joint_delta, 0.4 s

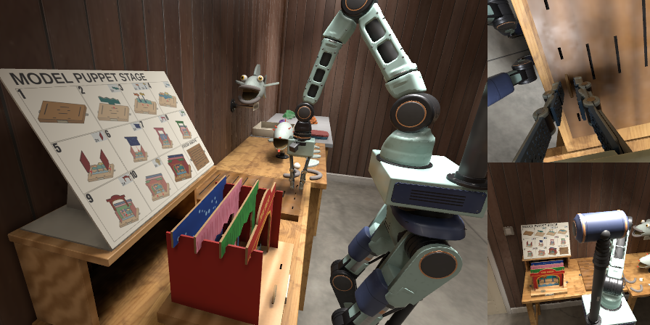R joints 28 29 11 136 -19 16 -90, 343 -101 40, 0 0 -100, 100 0 0, 20. Torso joints 401. Base. Camera 302 857 448, 25 -91 -33, -96 -27 3

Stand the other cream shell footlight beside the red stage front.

R490513489499493485507500
